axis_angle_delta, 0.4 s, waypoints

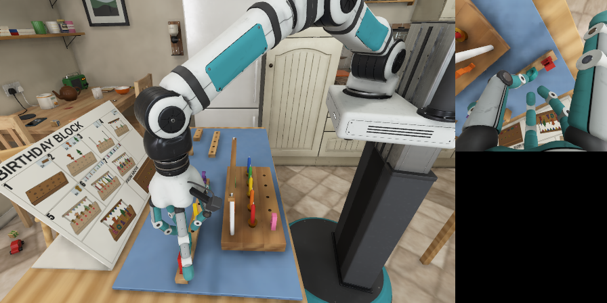R 494 549 107, -1 0 -100, 98 21 -1, 25, tips 0 -21 147, 113 -36 129, 12 17 147, -12 16 147, -108 -35 134. Base. Camera 311 825 473, 25 -83 -51, -96 -27 -2

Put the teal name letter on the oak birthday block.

position: 0.1 0.0 -3.5; rotation: 0.52 -0.85 0.05 0.5; gripper: 2.5; thumb: 0.0 0.0 0.0; index: 0.0 0.0 0.0; middle: 0.0 0.0 0.0; ring: 0.0 0.1 0.0; little: -0.3 -0.1 -0.3
base: 0.0 0.0 0.0
